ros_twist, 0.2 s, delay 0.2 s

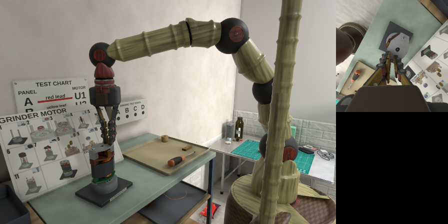R 410 489 190, 0 0 -100, 68 73 0, 8. Camera -244 781 440, 74 -64 -22, -65 -76 0

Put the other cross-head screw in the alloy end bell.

twist: {linear: {x: 0.014, y: 0.000, z: 0.000}, angular: {x: 0.00, y: -0.02, z: -2.10}}
gripper: {position: 0.000}
